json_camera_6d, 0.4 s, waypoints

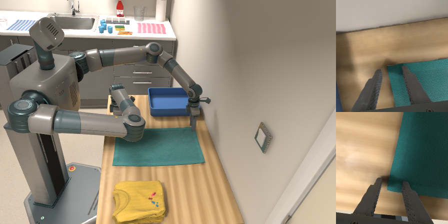R -298 94 1491, -8 82 57, 13 58 -80, 45. L 156 92 1556, 2 81 58, 13 58 -81, 45. Base. Camera 1798, 8 -79 -61
{"right": {"position": [-0.298, 0.094, 1.491], "rotation": [0.988, -0.012, 0.154, 0.133, 0.579, -0.805], "gripper": 0.045}, "left": {"position": [0.156, 0.092, 1.556], "rotation": [0.992, -0.087, 0.093, 0.126, 0.578, -0.806], "gripper": 0.045}, "base": [0.000, 0.000, 0.000]}

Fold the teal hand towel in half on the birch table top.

{"right": {"position": [-0.298, 0.096, 1.492], "rotation": [0.988, -0.013, 0.153, 0.132, 0.582, -0.802], "gripper": 0.045}, "left": {"position": [0.155, 0.095, 1.558], "rotation": [0.992, -0.082, 0.096, 0.126, 0.583, -0.803], "gripper": 0.045}, "base": [0.000, 0.000, 0.000]}
